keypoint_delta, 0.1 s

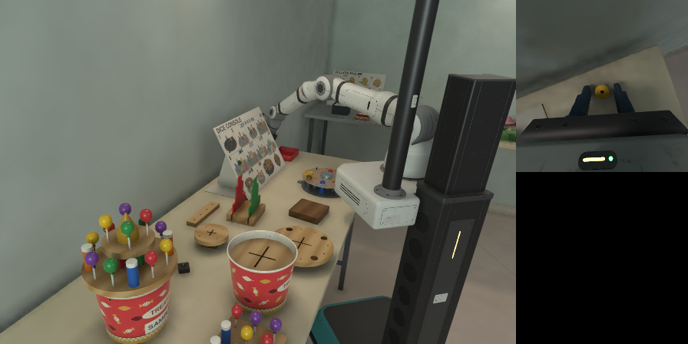R 41 622 1791, -32 91 26, 64 0 77, 38. Base. Camera 642, 1 39 92, 100 -4 0

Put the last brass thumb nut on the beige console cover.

R500504500499499501499499501
